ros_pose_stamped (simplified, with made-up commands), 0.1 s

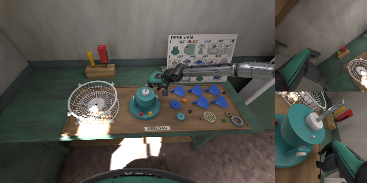R 565 -102 893, 24 -14 -96, 47 88 0, 12, tips 15 28 124, 15 65 125, 6 44 74, -10 40 66, -22 39 59. L 460 391 1487, 1 0 -100, -100 0 -1, 96, tips 15 12 123, 21 -106 124, 4 -106 125, -13 -107 122, -28 -104 102. Base. Head 0 49. Camera 88 0 1426, 64 0 -77, 0 -100 0
right_pose: {position: {x: 0.5653, y: -0.1024, z: 0.8929}, orientation: {x: 0.242, y: 0.960, z: -0.037, w: 0.137}}
right_gripper: {position: 0.0117}
right_thumb: {thumb_x: 0.0154, thumb_y: 0.0278, thumb_z: 0.1243}
right_index: {index_x: 0.0155, index_y: 0.0651, index_z: 0.1254}
right_middle: {middle_x: 0.0063, middle_y: 0.0440, middle_z: 0.0742}
right_ring: {ring_x: -0.0097, ring_y: 0.0400, ring_z: 0.0660}
right_little: {little_x: -0.0216, little_y: 0.0390, little_z: 0.0591}
left_pose: {position: {x: 0.4602, y: 0.3909, z: 1.4869}, orientation: {x: -0.707, y: 0.707, z: -0.005, w: 0.003}}
left_gripper: {position: 0.0960}
left_thumb: {thumb_x: 0.0150, thumb_y: 0.0120, thumb_z: 0.1231}
left_index: {index_x: 0.0211, index_y: -0.1057, index_z: 0.1242}
left_middle: {middle_x: 0.0040, middle_y: -0.1062, middle_z: 0.1253}
left_ring: {ring_x: -0.0126, ring_y: -0.1069, ring_z: 0.1215}
left_little: {little_x: -0.0281, little_y: -0.1044, little_z: 0.1022}
base: {forward: 0.0000, left: 0.0000, turn_left: 0.000}
head: {pan: 0.000, tilt: 0.850}

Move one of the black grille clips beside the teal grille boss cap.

right_pose: {position: {x: 0.5808, y: -0.0930, z: 0.8892}, orientation: {x: 0.154, y: 0.975, z: -0.027, w: 0.158}}
right_gripper: {position: 0.0119}
right_thumb: {thumb_x: 0.0154, thumb_y: 0.0279, thumb_z: 0.1243}
right_index: {index_x: 0.0153, index_y: 0.0654, index_z: 0.1254}
right_middle: {middle_x: 0.0062, middle_y: 0.0435, middle_z: 0.0733}
right_ring: {ring_x: -0.0098, ring_y: 0.0399, ring_z: 0.0660}
right_little: {little_x: -0.0212, little_y: 0.0393, little_z: 0.0583}
left_pose: {position: {x: 0.4601, y: 0.3909, z: 1.4868}, orientation: {x: -0.707, y: 0.707, z: -0.004, w: 0.003}}
base: {forward: -0.0001, left: 0.0001, turn_left: 0.000}
head: {pan: 0.001, tilt: 0.849}
